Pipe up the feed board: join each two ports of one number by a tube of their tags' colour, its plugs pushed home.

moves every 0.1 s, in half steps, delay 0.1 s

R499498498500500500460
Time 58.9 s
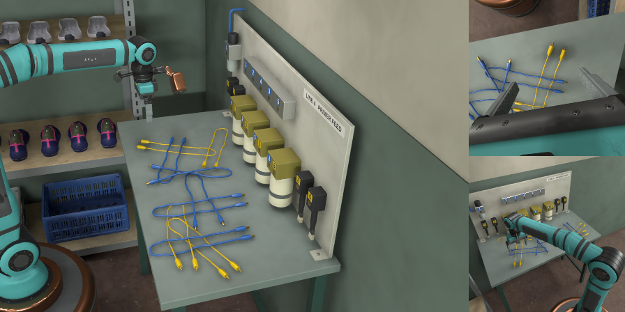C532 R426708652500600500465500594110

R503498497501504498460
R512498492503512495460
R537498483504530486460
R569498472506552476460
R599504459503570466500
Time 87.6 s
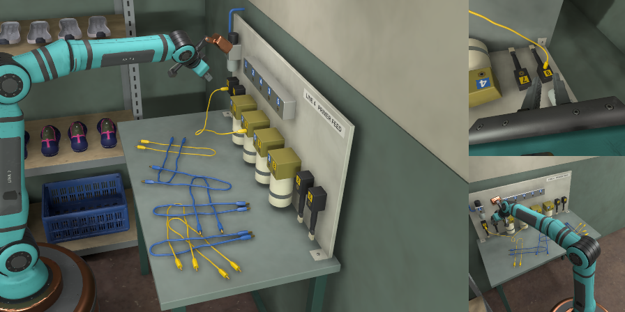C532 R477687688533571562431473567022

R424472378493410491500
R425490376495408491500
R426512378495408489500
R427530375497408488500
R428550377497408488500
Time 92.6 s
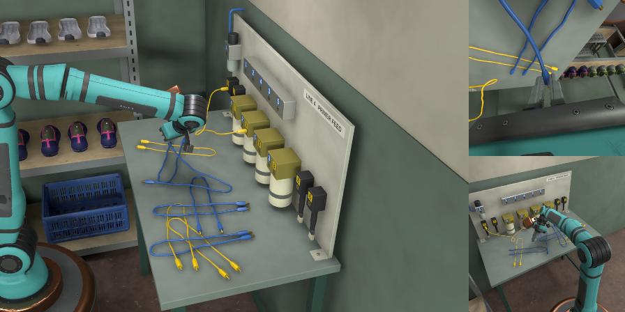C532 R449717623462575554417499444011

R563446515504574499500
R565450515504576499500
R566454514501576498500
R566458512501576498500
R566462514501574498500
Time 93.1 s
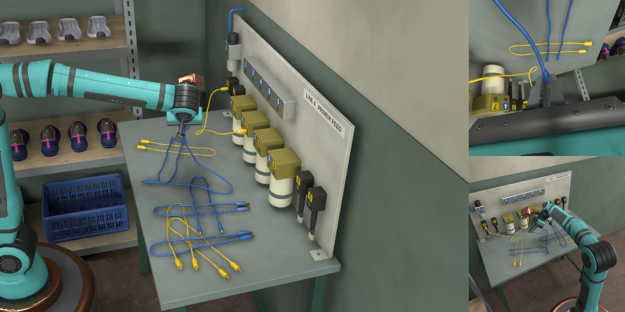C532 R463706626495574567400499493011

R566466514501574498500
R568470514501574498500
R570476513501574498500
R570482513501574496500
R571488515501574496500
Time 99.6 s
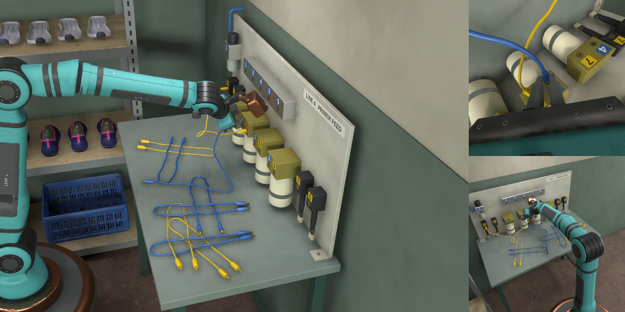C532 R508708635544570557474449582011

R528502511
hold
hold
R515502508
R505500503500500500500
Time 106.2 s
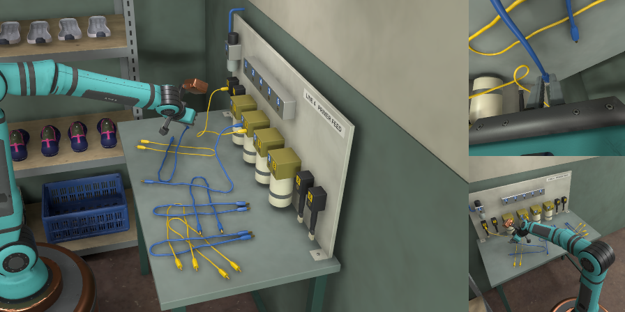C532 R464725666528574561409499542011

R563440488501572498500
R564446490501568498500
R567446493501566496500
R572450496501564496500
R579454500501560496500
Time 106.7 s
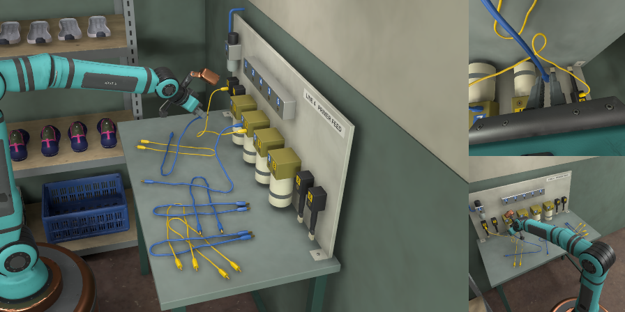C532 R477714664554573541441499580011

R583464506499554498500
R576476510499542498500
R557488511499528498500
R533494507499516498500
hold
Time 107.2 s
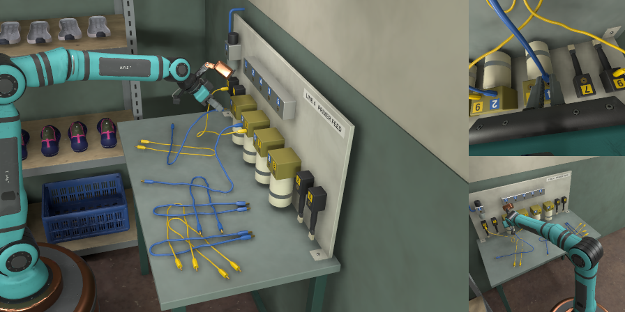C532 R492708666565572522469500595011

R504496499
hold
hold
R506498500
R513498502
R520498505
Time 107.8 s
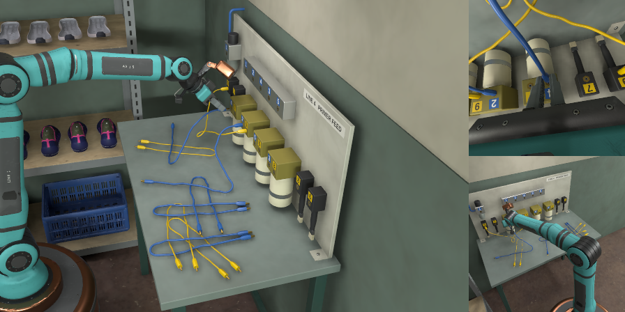C532 R494708666566572520471500596011

R522500504
R523500506501500498500
R527500507503500495500
R529502508
R529502508502500493500
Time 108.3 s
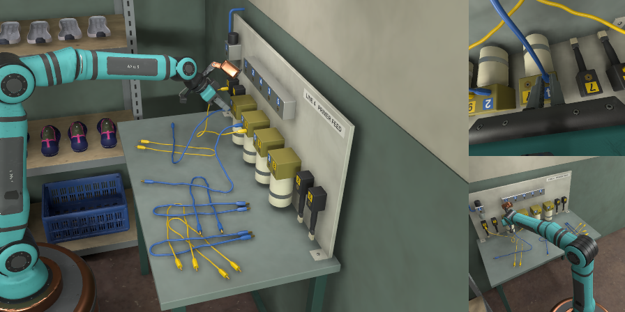C532 R498708667566572520471500596011

R529502508
hold
hold
R518502505
R509500502501500498500
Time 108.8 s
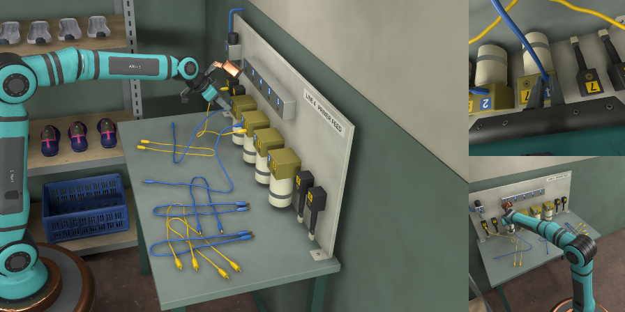C532 R499708667566572520471500596011

R500498500500500500500
R498496499501500502500
hold
hold
hold
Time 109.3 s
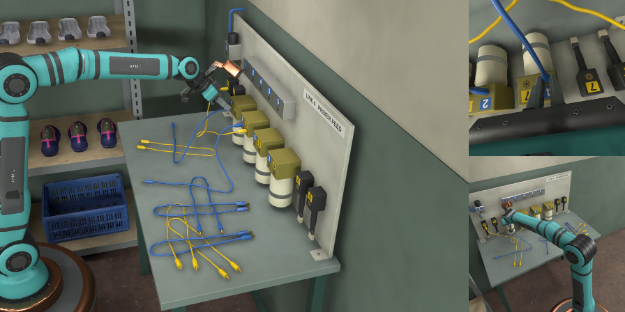C532 R499708667565573520471500596011

R499496498501500498511
hold
hold
R498498499500500500500
R498496499
R493484496
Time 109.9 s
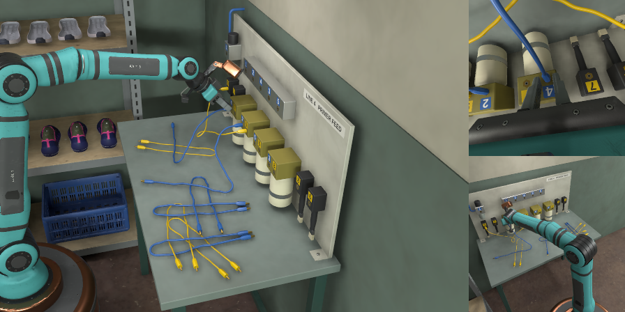C532 R499708667566572521470500596022

R484466494
R463438496500492500500
R447418503500480500500
R427428521500460500500
R415456539500442500500
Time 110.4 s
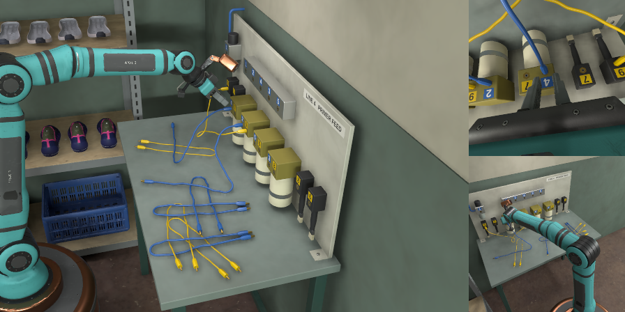C532 R494701667565573523467500594022

R408502557502428499500
R407536566502420499500
R403564569502418499500
R399578570502418499500
R395586569502418501500
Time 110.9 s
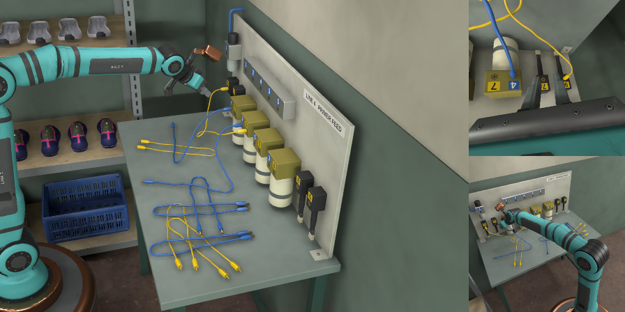C532 R476700678547573550427501568022

R390588567502418501500
R388590559502418501500
R390592552502420501500
R403588540501428502500
R423582528501440502500
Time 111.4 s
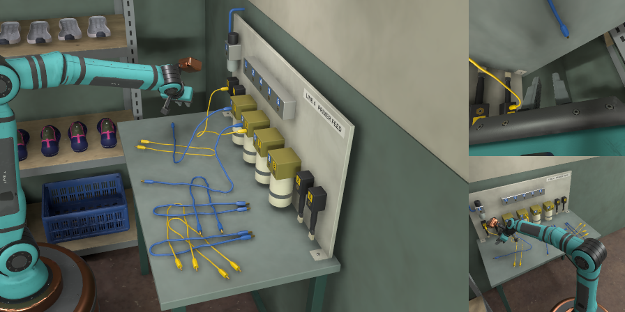C532 R455719692513572568402501518022

R451564516501456502500
R473546506501472502500
R488526501501486502500
R496512499501494502500
hold
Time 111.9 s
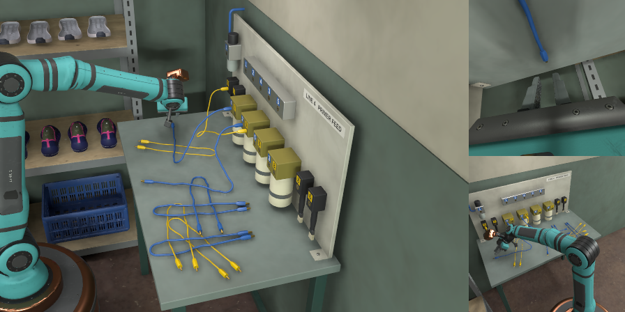C532 R444732696491572569401500487022

hold
hold
R498516501502500499500
R497536503504500501500
R495552505
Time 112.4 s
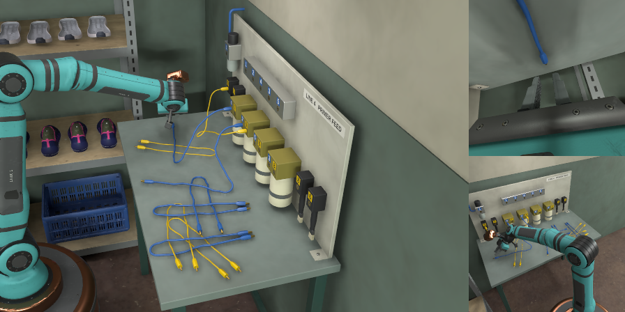C532 R444733696490572569401500486022

R495550505
R497540503
R498526501
R499514498
hold
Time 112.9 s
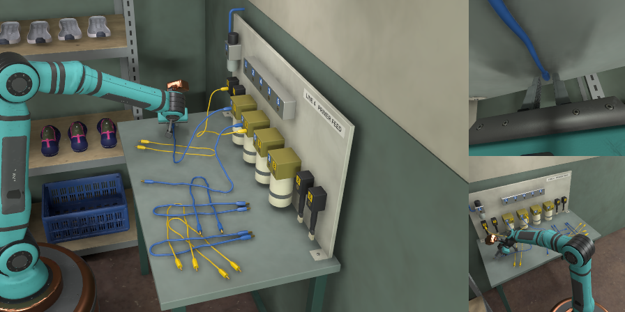C532 R444743697490571570401500486022

hold
R499496498500500500478
hold
hold
hold
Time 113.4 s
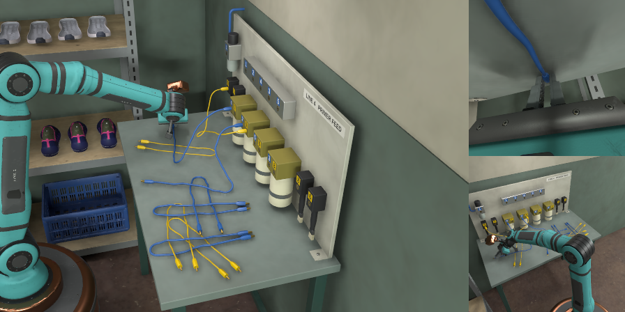C532 R444743697490571570401500486011

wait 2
R501482496
R506464492
R521434479500504500500
R541410463500510500500
R563398445500522500500
R578396430500534500500
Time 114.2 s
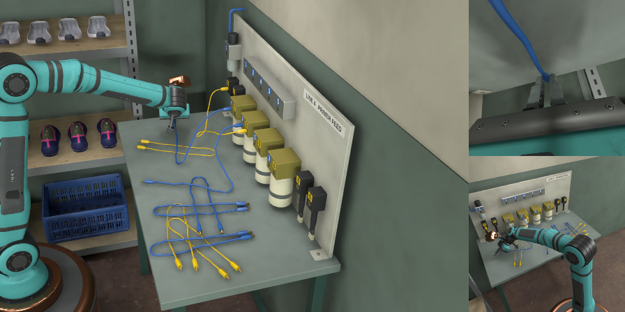C532 R447735694491571570401499488011

R587400417499544498500
R591406412499550498500
R592410407499554498500
R593412403499556498500
R590412399498556499500
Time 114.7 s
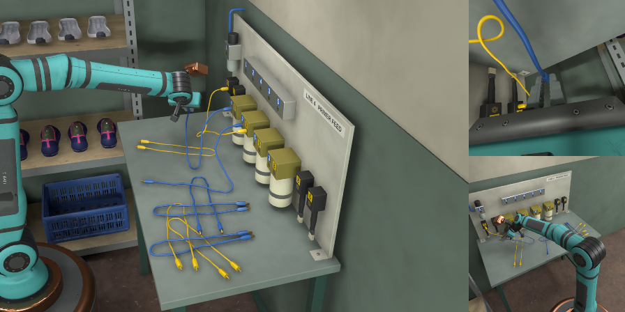C532 R464715678511571570401499517011

R587412398498558499500
R587412396498558499500
R586414394499560498500
R584412393499560498500
R581410392499560498500
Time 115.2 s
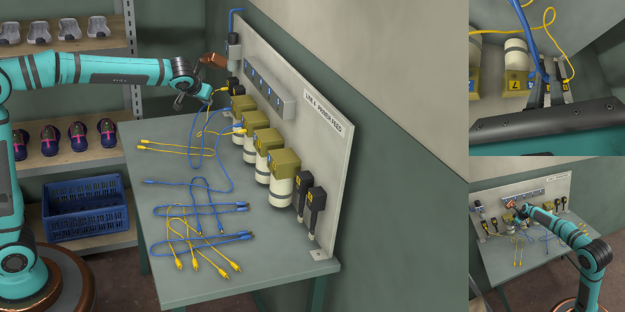C532 R483697657538571559416499554011

R581410392498562499500
R582410393498562499500
R585412397498562499500
R586414401499560498500
R585426418499550498500
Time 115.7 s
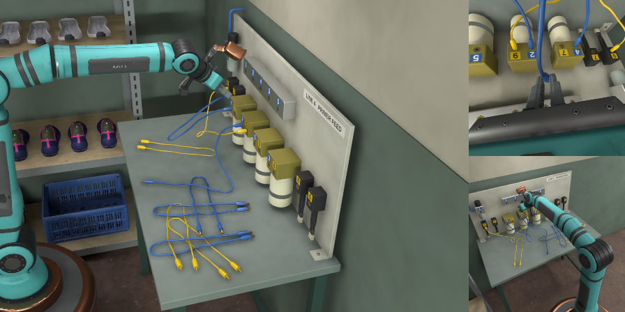C532 R500679635559572538447499585011

R579442440499538498500
R563466467498524501500
R547482489
R525494499
hold
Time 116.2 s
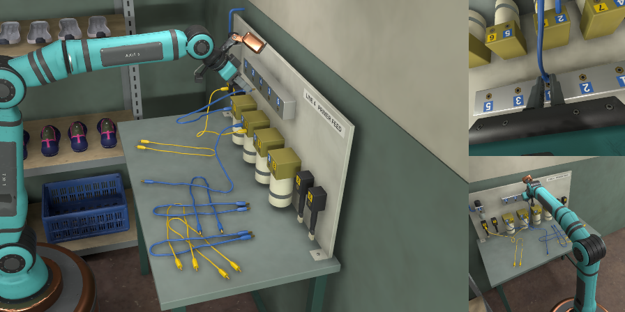C532 R515669624566572521470499596011

hold
R498496501
hold
hold
hold
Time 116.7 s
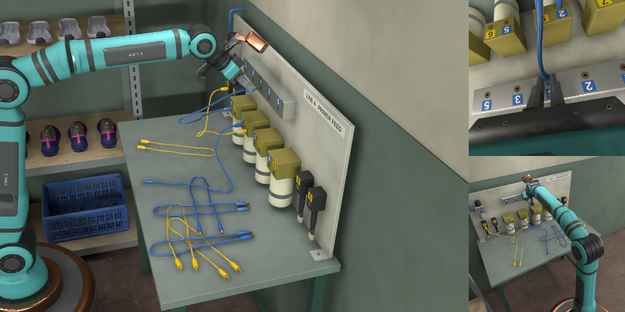C532 R517669624566572520471500596011

hold
R496496501
hold
hold
R505498503
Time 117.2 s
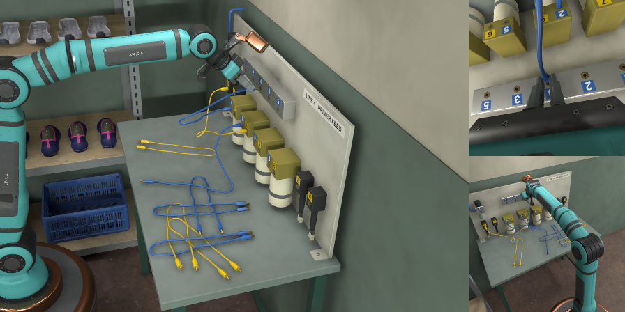C532 R517669624566572520471500596011

R512498505
R518498505
R521498507
R521498507501500498500
R526502509501500496500
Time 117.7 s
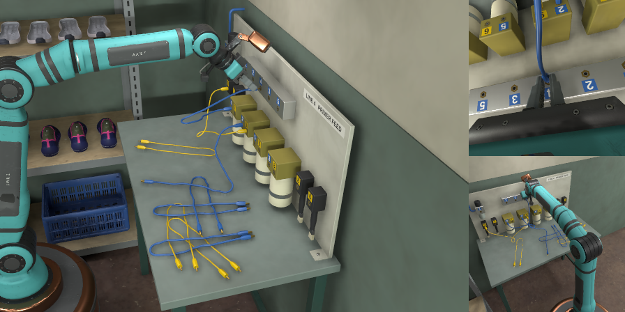C532 R519668625566572520471500596011

R530502510502500493500
R530504510
R530504510502498493500
hold
hold
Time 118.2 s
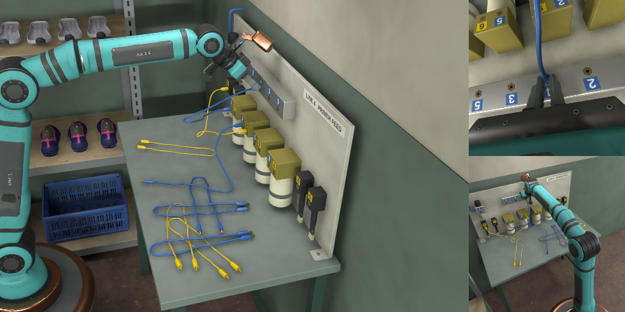C532 R522669626567572521471500596011

R516502506
R507500502501500496500
R498496501500500500500
R496496499
hold
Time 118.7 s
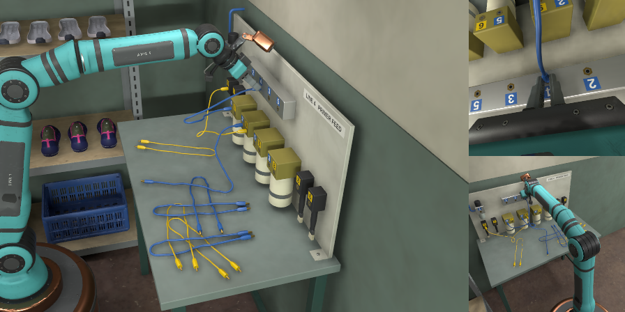C532 R522669626566572521470500595011

hold
hold
R496496501500500500511
hold
hold
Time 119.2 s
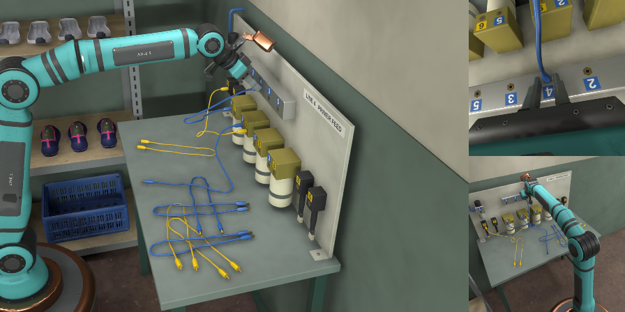C532 R522668626566572521470500596022

R498498499
R495488497
R491474496
R478444496500498500500
R459412495500494500500
R436390495500484500500
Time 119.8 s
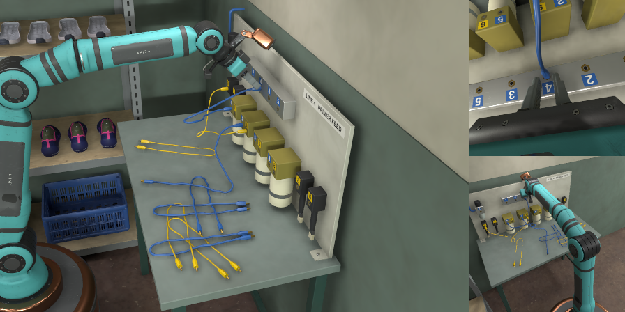C532 R521665626566572521470500595022

R412388498500470500500
R391404504499454502500
R370426512497440505500
R354456521494430508500
R344488528493422510500
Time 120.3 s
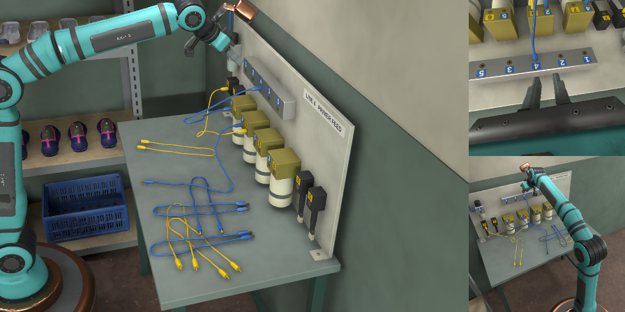C532 R503645626559573534450500586022

R340518535489416512500
R341542541487412512500
R347560546484410511500
R354576548486410508500
R362586550488410508500
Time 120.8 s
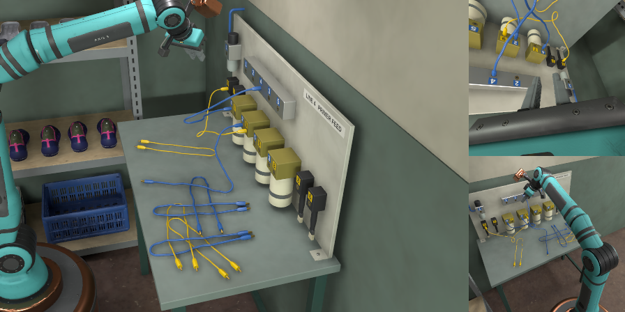C532 R474647632531579552413501550022

R371596551491412505500
R380604553497412503500
R389610555503412503500
R397616554507412504500
R406622556510412507500
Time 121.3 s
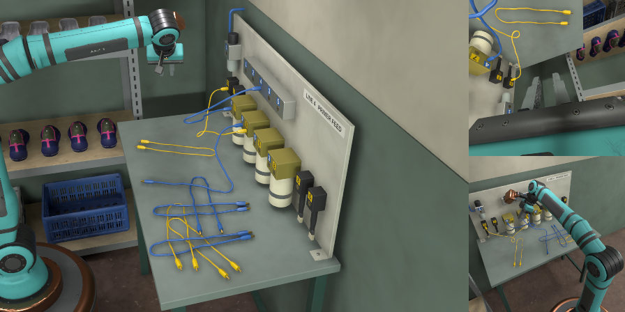C532 R447665643495584555401501489022

R416626555513412511500
R426630554514414513500
R438634551513416515500
R445638549511420516500
R457642546508422514500
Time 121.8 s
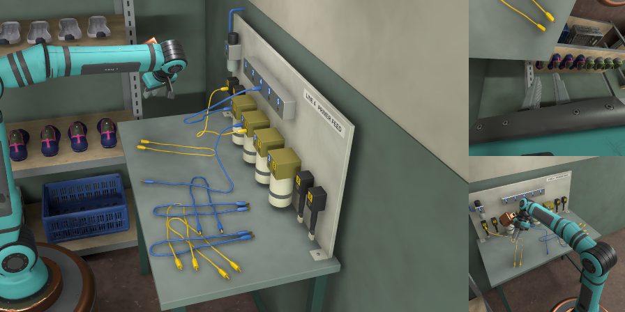C532 R428693655455577545430501429022

R466646541506426513500
R476638532503436510500
R483626521502446508500
R491598511501462504500
R497570503501474502500
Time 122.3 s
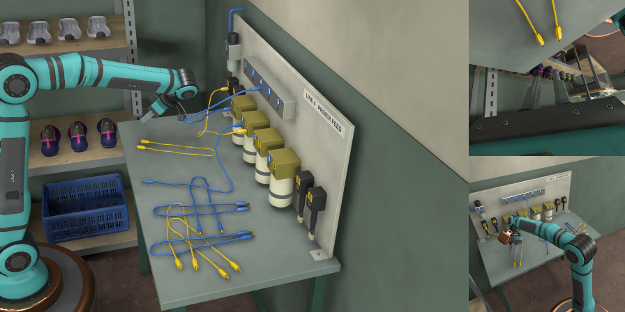C532 R422720663433572521470500405022

R498540499500486500500
R499518498
hold
hold
hold
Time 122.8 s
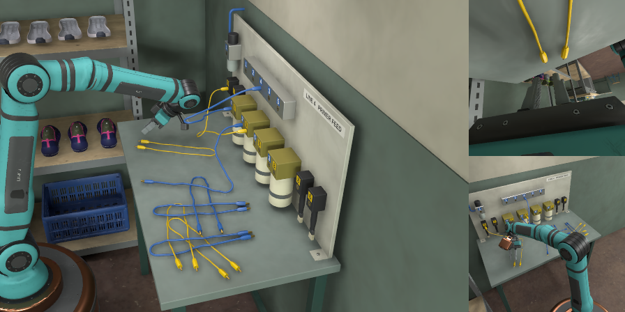C532 R421732664430571511485500401022

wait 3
R499498498
hold
hold
R495518497
R491536498
R491550498
R491550498
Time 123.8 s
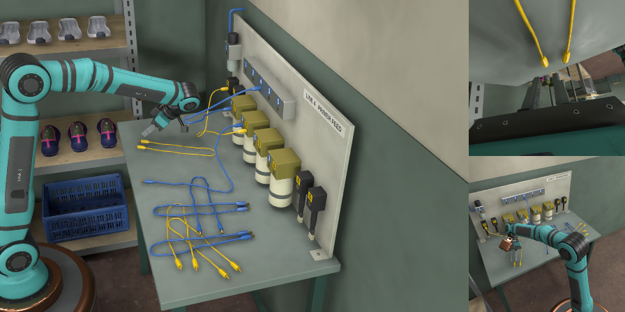C532 R421736664430571511485500401022

R495540497
R495526497
R498514499
hold
hold
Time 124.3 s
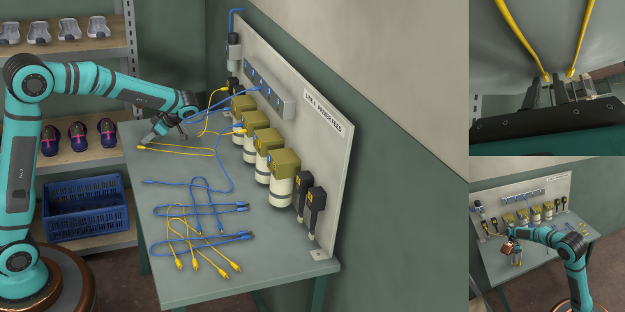C532 R420743664430571511485500401022

R499496498500500500478
hold
hold
hold
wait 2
R498484501
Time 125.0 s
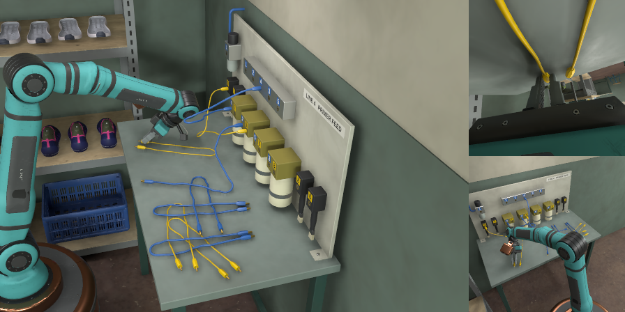C532 R420743664430571511485500401011

R501464502
R504424513500510500500
R507390525500522500500
R512362536500534500500
R516350543500542500500
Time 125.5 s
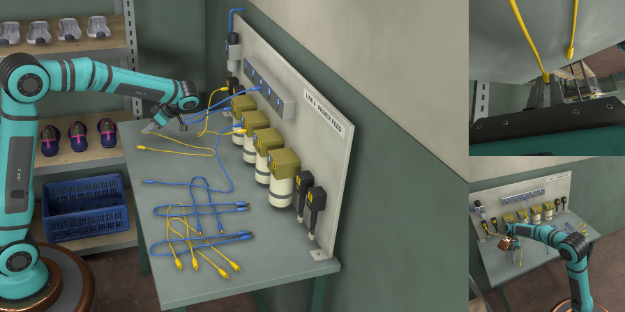C532 R421731667431571515478500402011

R523346550500548500500
R528346554502552499500
R533348557502556499500
R537348558502560499500
R542356559502566499500
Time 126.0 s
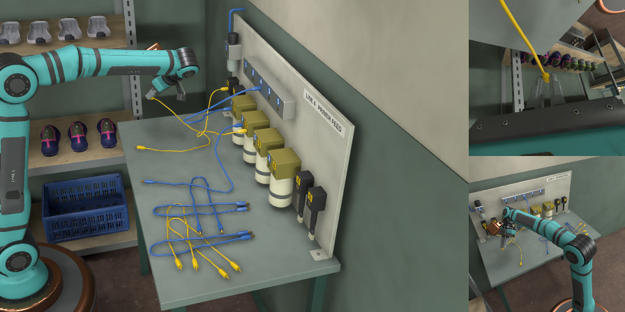C532 R426703677439571535449499414011

R548364559502570499500
R555378555502574499500
R560392551502576499500
R565412546502576499500
R567432539501576498500
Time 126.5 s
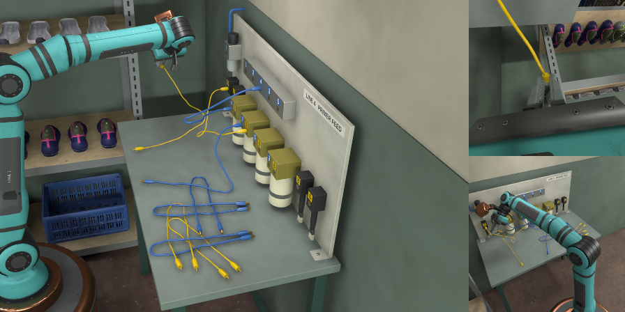C532 R437674689466571561412499452011

R569454532501576498500
R574470525501578498500
R576490518501578498500
R580508510499578498500
R580530504499576498500
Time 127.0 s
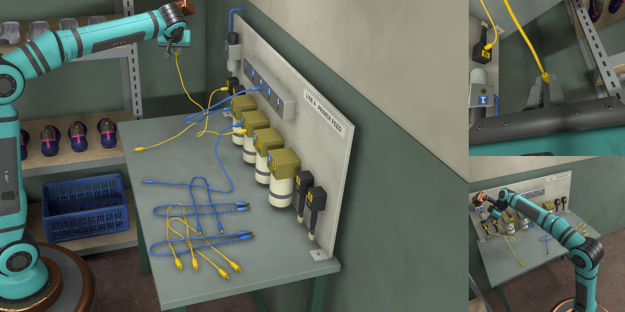C532 R452666695503571570400499505011

R585548499499576498500
R587568492499576498500
R590582487499576498500
R590600481499576498500
R593612476499576498500
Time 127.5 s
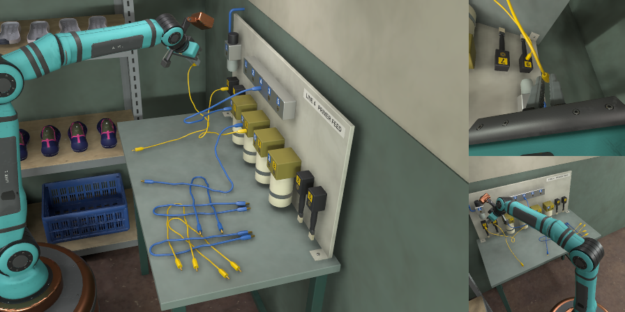C532 R470678695538572558417499555011

R594622473498576499500
R594624473498574499500
R588610479498568499500
R579590484499558498500
R560558491499542498500
